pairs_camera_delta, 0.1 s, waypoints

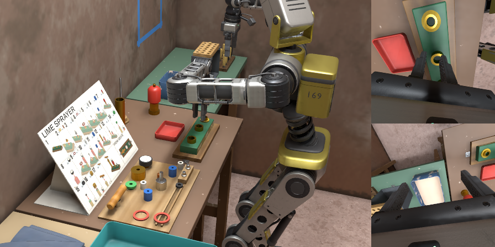R 188 -311 2175, -4 88 47, -30 44 -85, 110. L 53 -29 2025, -4 88 47, 75 34 -56, 28. Base. Camera 1021, 4 -88 -47

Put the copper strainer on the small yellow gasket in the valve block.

R: position x=+0 y=+0 z=+0 | L: position x=-41 y=+47 z=-85 rotation rx=+0.3 ry=-8.1 rz=-4.5 | base forward=+0 left=+0 turn_left=+0.0
